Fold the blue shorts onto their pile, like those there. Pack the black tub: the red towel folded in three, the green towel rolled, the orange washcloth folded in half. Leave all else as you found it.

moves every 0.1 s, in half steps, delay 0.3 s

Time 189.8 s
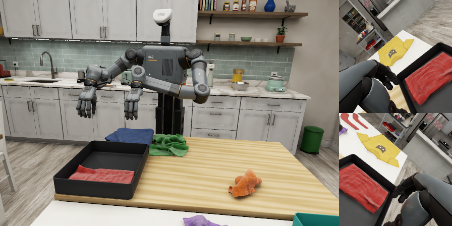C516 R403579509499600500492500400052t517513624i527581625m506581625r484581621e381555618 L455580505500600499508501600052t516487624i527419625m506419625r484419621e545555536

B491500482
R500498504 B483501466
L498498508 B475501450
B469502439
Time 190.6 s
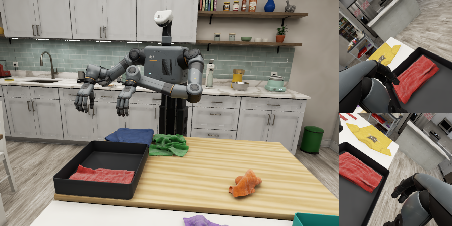C516 R387579542499600500474500403052t517513624i527581625m506581625r484581621e386555652 L438580528500600499526501596052t516487624i527419625m506419625r484419621e533555542

B464503431
R501500498 B467502438
L502500497 B472502450
B479501462
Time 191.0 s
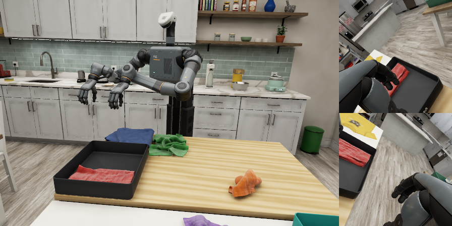C516 R377578583499600500454500411052t517513624i527581625m506581625r484581621e400555692 L423580559500600499547501588052t516487624i527419625m506419625r484419621e518555551

R500500493 B487501476
R499502490 L500504493
L500504493 B498501506
B497501518
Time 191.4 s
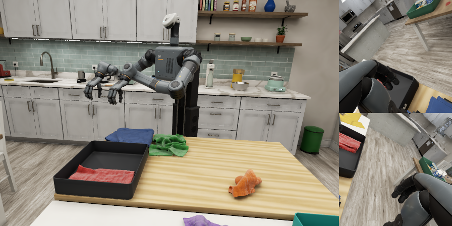C516 R376578607499600500443499418052t517513624i527581625m506581625r484581621e412555712 L419579578499600499557501582052t516487624i527419625m506419625r484419621e512555558

B494501530
R506496501 L506496501 B492500542
R507496500 B489500552
R505498499500498500500 L504500498 B487500561
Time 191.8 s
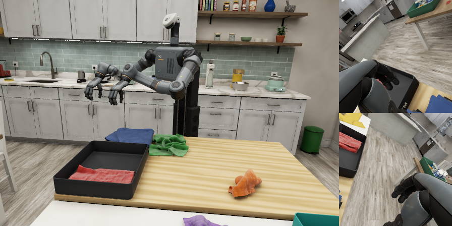C516 R379579601500600500446500416052t517513624i527581625m506581625r484581621e411555708 L423580573500600500554500584052t516487624i527419625m506419625r484419621e518555558

R502500497 L502502497 B486500569
L501500498 B485500576
B484499581
B483499583
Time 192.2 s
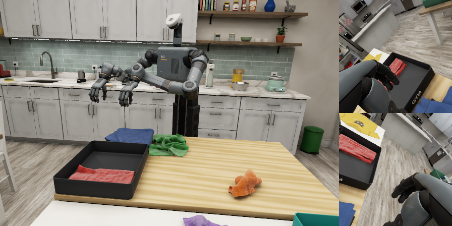C516 R396579582500600500462500407052t517513624i527581625m506581625r484581621e409555693 L444580562500600499539501592052t516487624i527419625m506419625r484419621e540555563

L503498502 B483499584
B483499582
B484499579
B485499572
